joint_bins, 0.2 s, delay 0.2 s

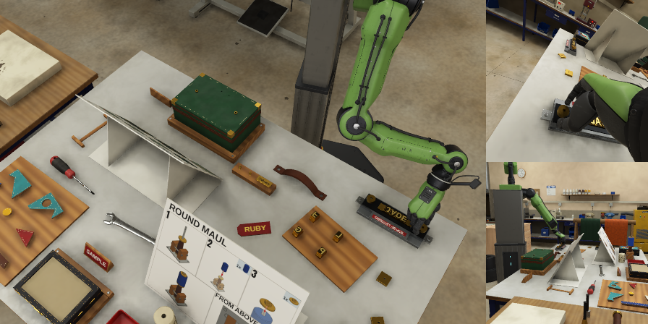R joints -12 36 95 -98 129, 300 -489 866, 13 -10 -99, -54 -84 2, 20, tips 16 22 124, 16 70 125, 6 44 68, -10 42 60. Torso joints 848. Base. Camera 16 -1294 2150, -18 56 -81, 96 29 -1

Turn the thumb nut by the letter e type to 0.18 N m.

116 136 137 151 77 51 128 128 128 128 128 128 128 127 129 128 128 129 128 128 128 128
